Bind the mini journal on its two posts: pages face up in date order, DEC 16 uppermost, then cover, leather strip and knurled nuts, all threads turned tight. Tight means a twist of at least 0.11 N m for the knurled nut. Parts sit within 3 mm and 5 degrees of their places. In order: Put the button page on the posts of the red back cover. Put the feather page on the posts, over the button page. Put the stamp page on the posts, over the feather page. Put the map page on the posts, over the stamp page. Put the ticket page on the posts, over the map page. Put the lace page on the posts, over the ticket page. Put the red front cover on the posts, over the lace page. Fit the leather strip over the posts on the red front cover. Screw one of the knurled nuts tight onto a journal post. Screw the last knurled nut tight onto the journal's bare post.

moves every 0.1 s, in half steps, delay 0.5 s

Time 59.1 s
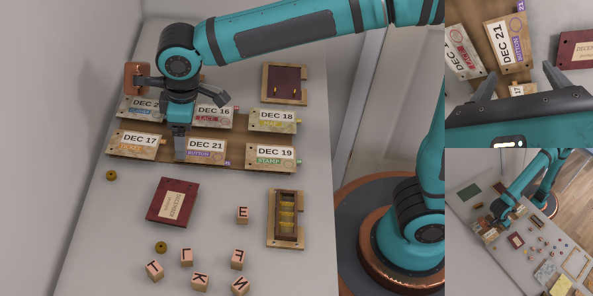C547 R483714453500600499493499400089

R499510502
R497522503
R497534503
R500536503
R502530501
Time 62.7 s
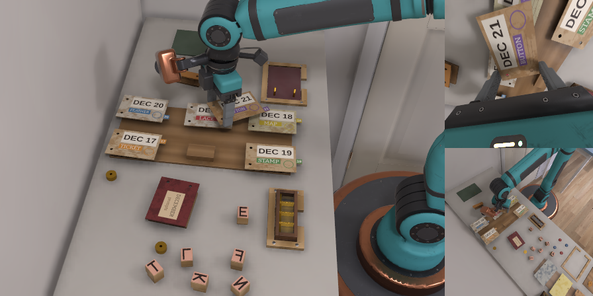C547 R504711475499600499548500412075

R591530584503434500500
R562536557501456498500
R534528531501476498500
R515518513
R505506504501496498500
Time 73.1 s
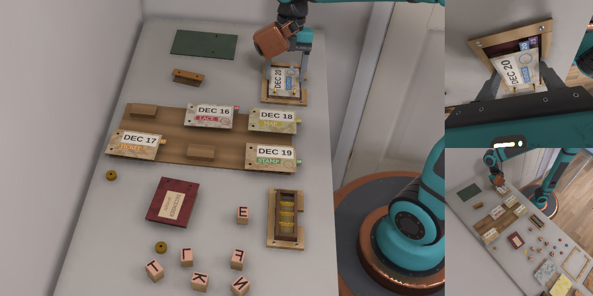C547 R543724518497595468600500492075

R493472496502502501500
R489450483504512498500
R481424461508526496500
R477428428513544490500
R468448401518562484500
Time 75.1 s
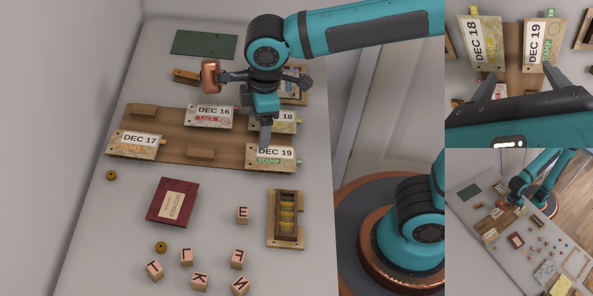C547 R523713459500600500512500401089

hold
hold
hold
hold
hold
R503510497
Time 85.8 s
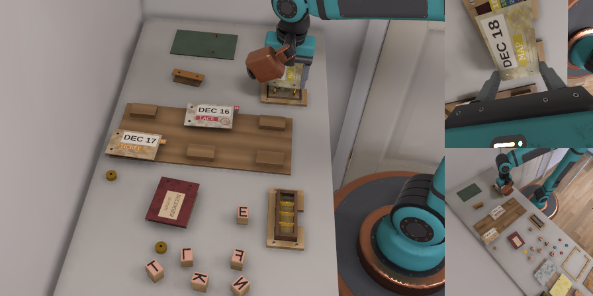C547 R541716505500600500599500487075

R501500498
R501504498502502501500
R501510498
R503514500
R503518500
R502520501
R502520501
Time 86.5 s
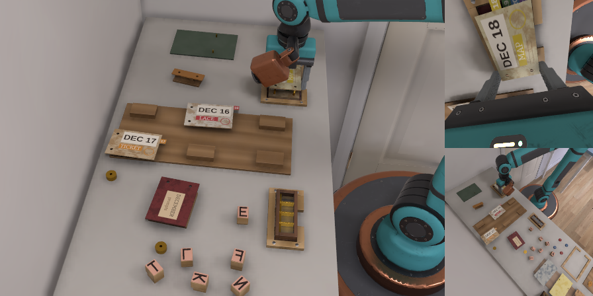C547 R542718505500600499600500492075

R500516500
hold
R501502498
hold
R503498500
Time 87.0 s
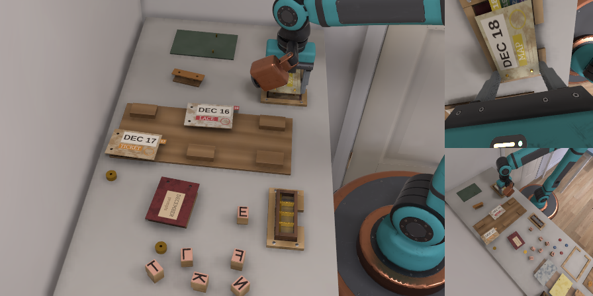C547 R542722505500600500600500491075

hold
hold
R503498500500500500514
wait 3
R498488499
R495468496500502500500
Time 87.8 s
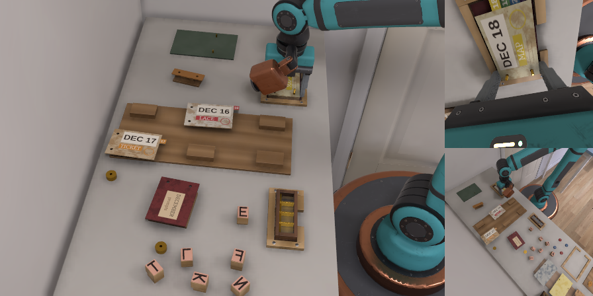C547 R542724505500600500600500491075

R479446488500512503500
R453428471501528508500
R418432452500546516500
R386452433499562520500
R367476422496574523500
R356490416494580523500
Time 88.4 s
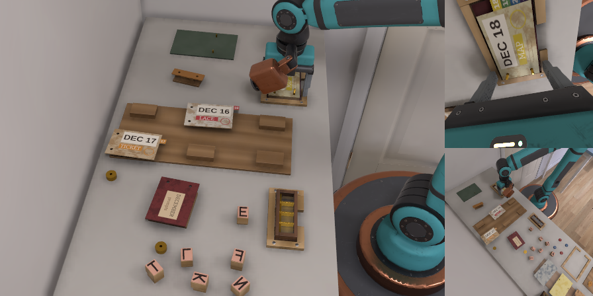C547 R541722505500600500600500491089

R355496415491580526500
R353496414488580527500
R353498414486580530500
R353500414483580530500
R353504414481578526500
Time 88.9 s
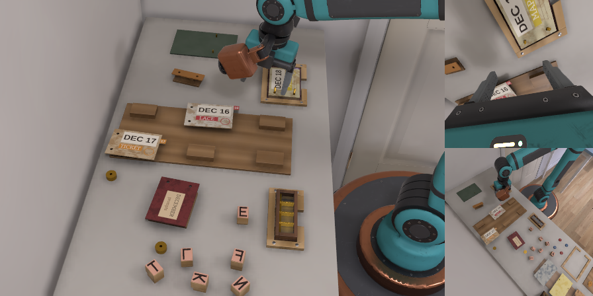C547 R524711496491600502591509459089

R355508415478578520500
R358512415476576514500
R363514417477574509500
R383512428479564506500
R411508444483548504500
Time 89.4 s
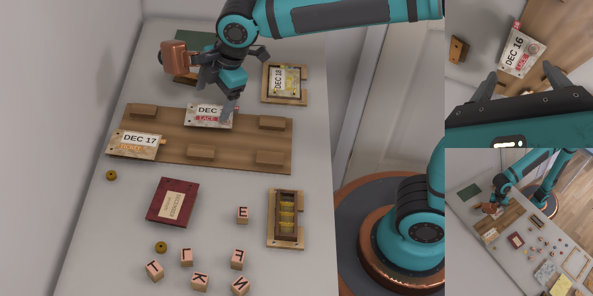C547 R494711478475597504551517416089

R446502465489530504500
hold
R492498494
hold
hold
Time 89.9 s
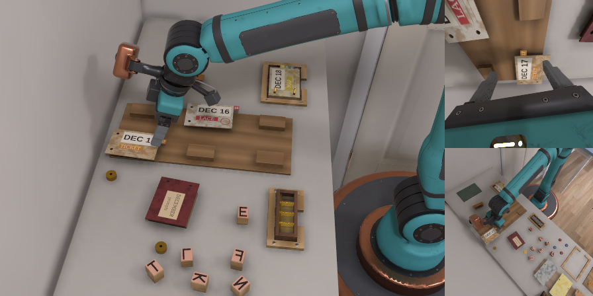C547 R465713461468595505498505400089

R501518498500500500500
R501534498500502500500
R501544498
R500538500
hold
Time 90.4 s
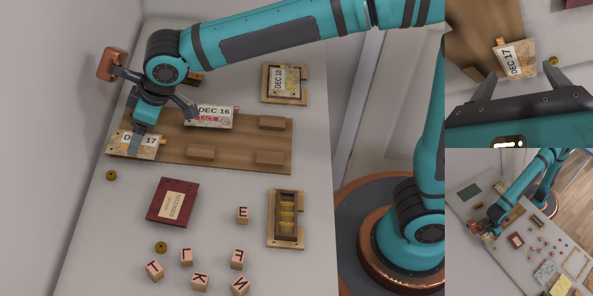C547 R458714456468595505485500401089

hold
R501500498
hold
hold
R503498500
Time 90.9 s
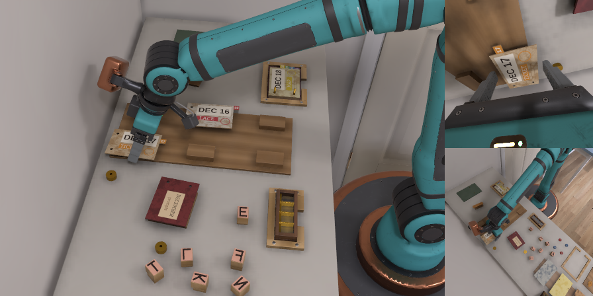C547 R458721456468595505484500401089

hold
hold
hold
R504498498500500500480
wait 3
R503494500
R507478504500498500490
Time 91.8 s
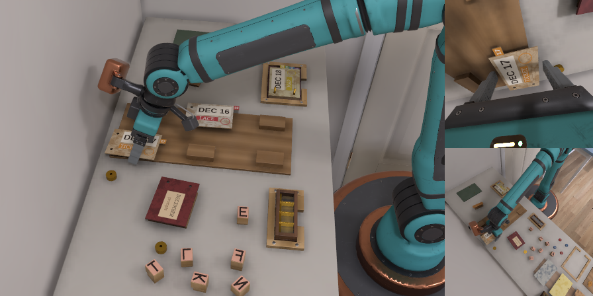C547 R458722456468595505484500401089

R515458510500492500500
R541440529500478500500
R570432548499462502500
R600448571499446502500
R618470583499434502500
R627490591500428500500
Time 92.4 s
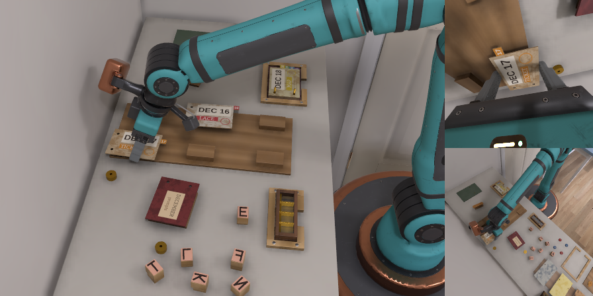C547 R458721456468595505484500401075

R632498592503426500500
R633498593503426500500
R635498592501426498500
R635498594501426498500
R635500594501426498500
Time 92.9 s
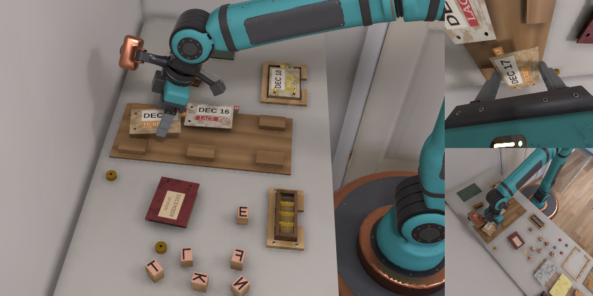C547 R472711467467594495512499401075

R636498596501426498500
R638498597501426498500
R639500596501426498500
R636502596501428498500
R627516588501432496500
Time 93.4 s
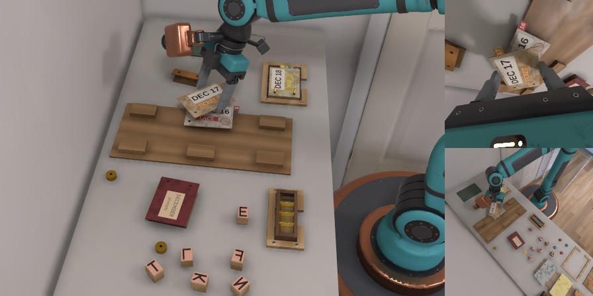C547 R499711486474594480561500421075

R611530580501440496500
R582538558501456496500
R550536537503472497500
R526524516
hold
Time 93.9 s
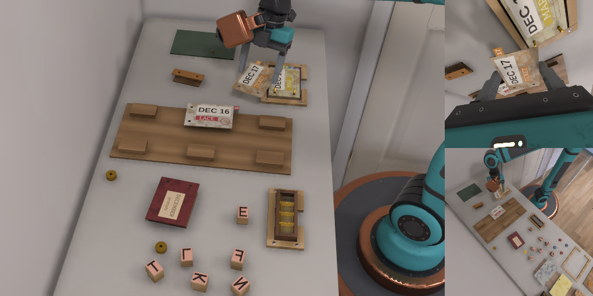C547 R527711506486594469593502462075

hold
hold
hold
hold
R500500500
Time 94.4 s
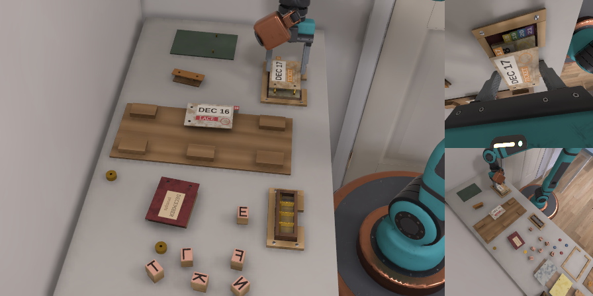C547 R543717518497594467600500492075

R500504500
R500510500
R500514500
R501518498
R501518498
R501514498
hold
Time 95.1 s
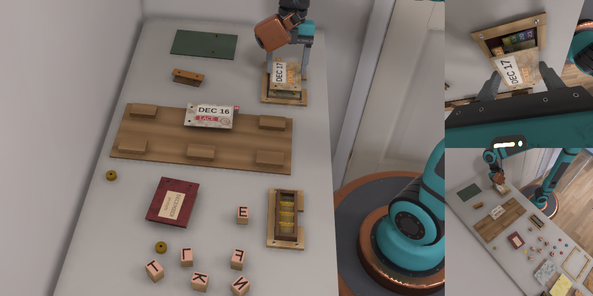C547 R543719518497595468600500492075

hold
hold
R503498500500500500514
hold
hold
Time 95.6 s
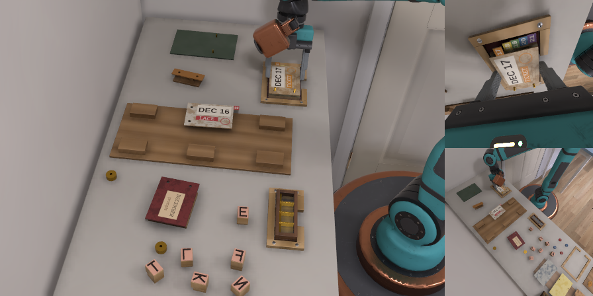C547 R543722518497595468600500492075

hold
R503494497
R497478495500504500500
R488458490503510497500
R464440475508530491500
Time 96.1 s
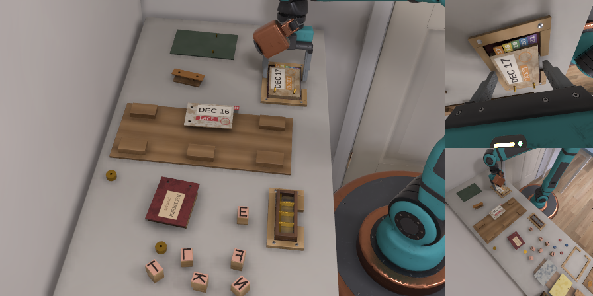C547 R543723518497595468600500492089

R437434457516550484500
R409448440519570480500
R395470433524582478500
R386488428525588482500
R384496427526592485500
R381500424526594491500
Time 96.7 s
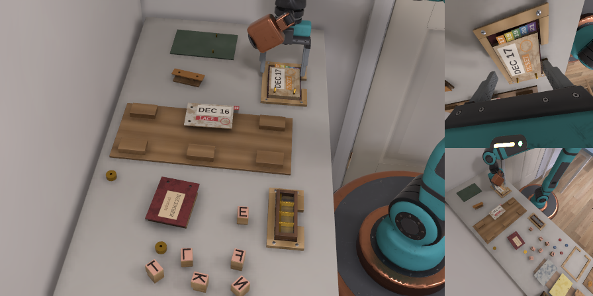C547 R539716516497595470598497483089

R378504421525596492500
R376508417519598495500
R376514414513598497500
R386516421506590499500
R411514438502572501500
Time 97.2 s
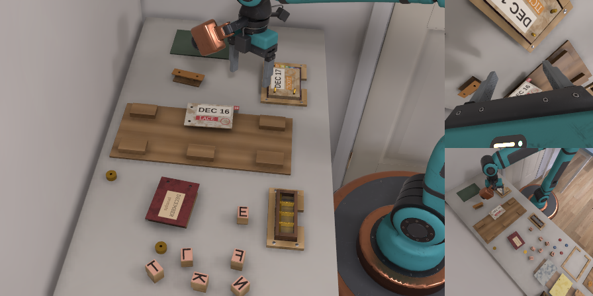C547 R517711502500599488570492430089

R441510458500548503500
R471502478
R491500489499510502500
hold
R501498498500500500500
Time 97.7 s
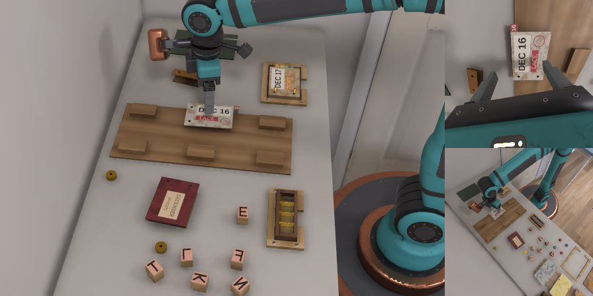C547 R492714486501600500510500400089

hold
hold
R500516500
R500532500
R500542500
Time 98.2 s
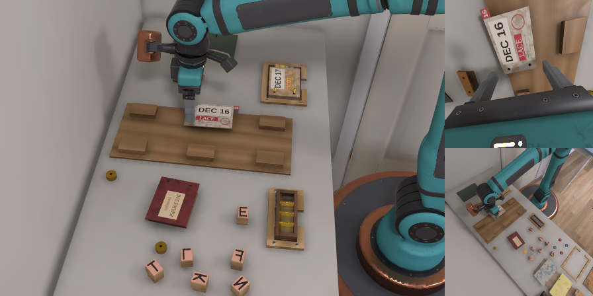C547 R486715482500600500493500400089

R501536498
R503520500
hold
hold
hold
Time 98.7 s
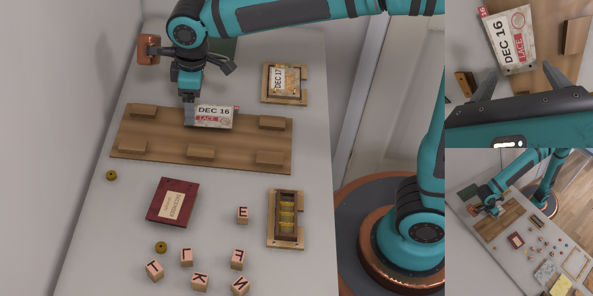C547 R486718482500600500494500400089

R501498498500500500481
hold
hold
hold
R504494498
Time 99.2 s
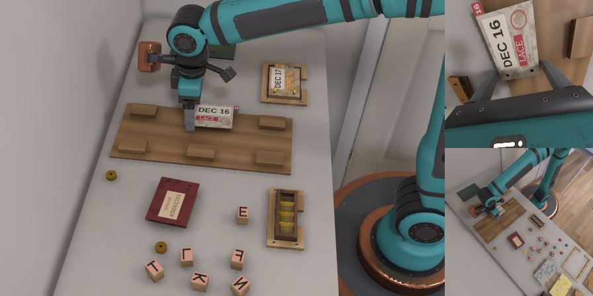C547 R486722482500600500494500400089

R509480502500496500490
R519462505500488500500
R546442517500466500500
R575436529500442500500
R607448543500416500500
R630470554500400500500
R643488557500390500500
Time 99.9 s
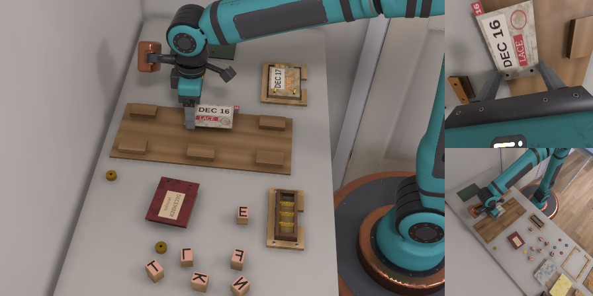C547 R486721482500600500494500400076

R646496559500386500500
R644498558500386500500
R640502557501390498500
R631516552501398498500
R615530547503410500500
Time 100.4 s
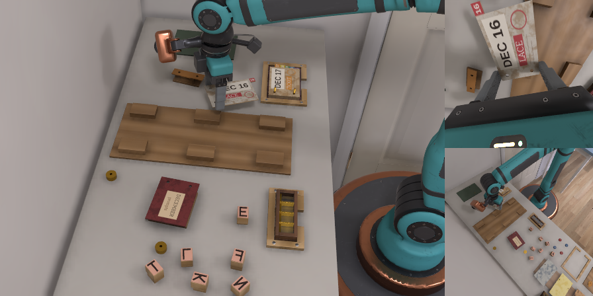C547 R502711488500600500536500407076

R584536534501434498500
R553534521501460498500
R525522511501482498500
hold
R504502501500498500500
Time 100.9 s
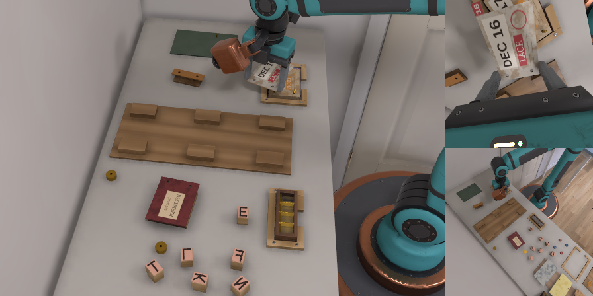C547 R531712501499600499592500461076

hold
hold
hold
hold
R500498500
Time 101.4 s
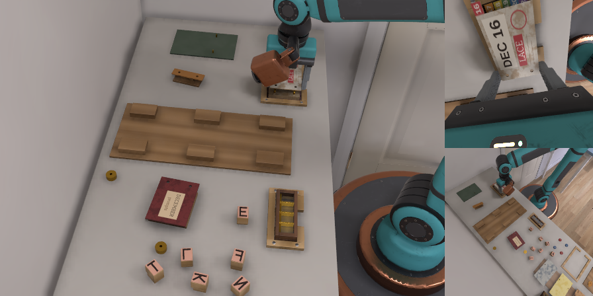C547 R542718505500600500600500492076

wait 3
R500500500500498500500
R502504501
R502510501
R503514500
R503520500
R501522498
hold
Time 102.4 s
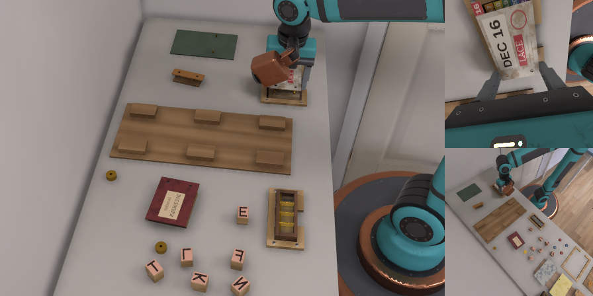C547 R542718505500600500600500492076

R501508498
hold
hold
hold
R502498501500498500520
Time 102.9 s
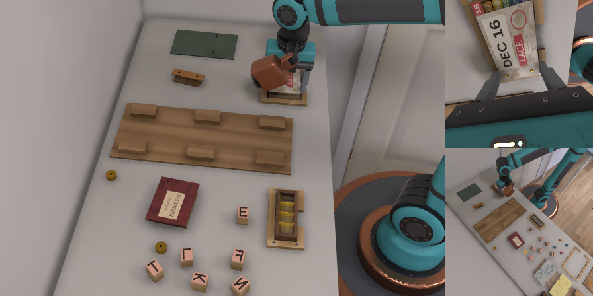C547 R542722505500600500600500493076

hold
hold
hold
R500488497
R496468492
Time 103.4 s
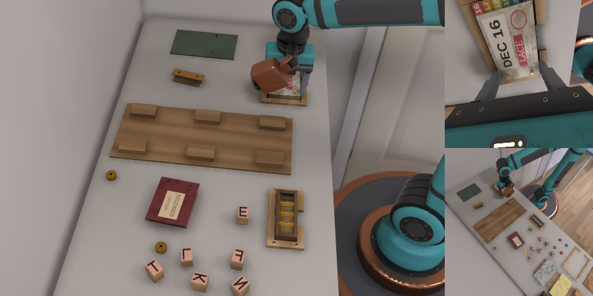C547 R542723505500600500600500493076

R482446475502502501500
R461432447502504501500
R437438416500506500500
R416458391500506500500
R405480376499506502500
R400494370499506502500
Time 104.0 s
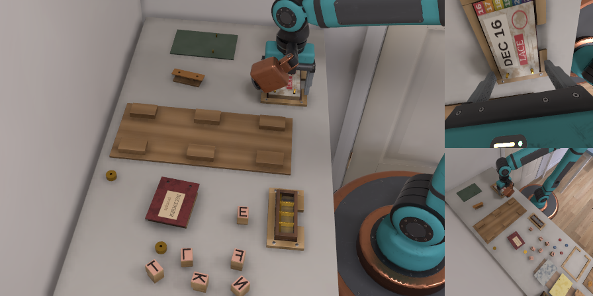C547 R541721505500600500600500493096

R400498367497508500500
R399498366497508500500
R396500366497508500500
R399502366499506502500
R399506366499506502500
